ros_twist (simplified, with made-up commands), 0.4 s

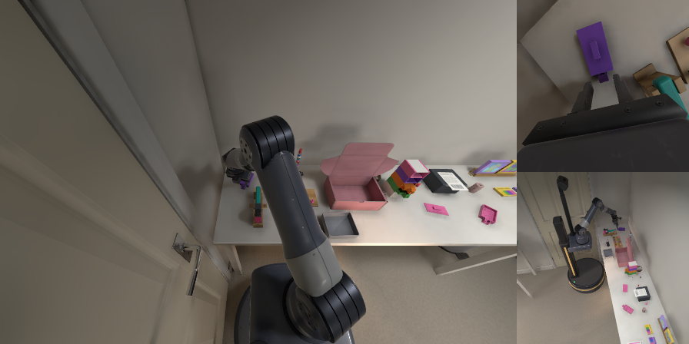R 560 236 60, 24 -8 -97, -31 -95 0, 40. Base. Head 0 49. Camera 19 154 752, 66 0 -75, 0 -100 0

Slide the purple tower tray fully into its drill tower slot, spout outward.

twist: {linear: {x: 0.003, y: -0.003, z: -0.086}, angular: {x: 0.00, y: 0.00, z: 0.00}}
gripper: {position: 0.040}
cmd_vel: {linear: {x: 0.000, y: 0.000}, angular: {z: 0.000}}
head: {pan: 0.00, tilt: 0.00}
